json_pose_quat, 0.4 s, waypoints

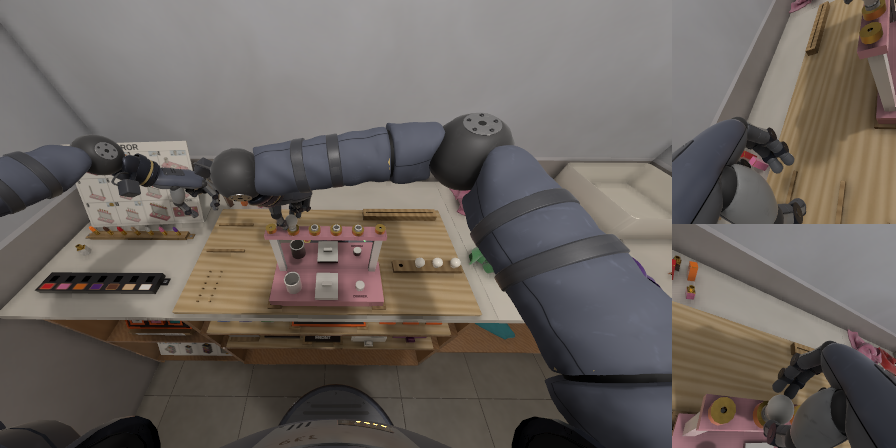R 494 110 1069, -1 0 -100, 91 -41 -1, 29, tips 15 25 124, 24 68 125, 6 69 125, -10 43 56, -22 41 51. L 563 357 1034, 1 0 -100, -64 77 0, 35, tips 16 -22 124, 23 -72 125, 6 -72 125, -10 -40 66, -21 -39 59. Base. Head 0 48. Camera 129 1 1455, 67 0 -74, 0 -100 0
{"right": {"position": [0.494, 0.110, 1.069], "rotation": [0.001, -0.838, -0.545, 0.003], "gripper": 0.029, "thumb": [0.015, 0.025, 0.124], "index": [0.024, 0.068, 0.125], "middle": [0.006, 0.069, 0.125], "ring": [-0.010, 0.043, 0.056], "little": [-0.022, 0.041, 0.051]}, "left": {"position": [0.563, 0.357, 1.034], "rotation": [0.003, -0.340, 0.940, -0.001], "gripper": 0.035, "thumb": [0.016, -0.022, 0.124], "index": [0.023, -0.072, 0.125], "middle": [0.006, -0.072, 0.125], "ring": [-0.010, -0.040, 0.066], "little": [-0.021, -0.039, 0.059]}, "base": [0.000, 0.000, 0.000], "head": [0.001, 0.837]}

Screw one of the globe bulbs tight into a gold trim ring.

{"right": {"position": [0.493, 0.110, 1.069], "rotation": [0.001, -0.530, -0.848, 0.003], "index": [0.024, 0.067, 0.125], "ring": [-0.010, 0.042, 0.059], "little": [-0.021, 0.041, 0.054]}, "left": {"thumb": [0.015, -0.022, 0.124], "middle": [0.006, -0.071, 0.125], "ring": [-0.010, -0.040, 0.065]}}
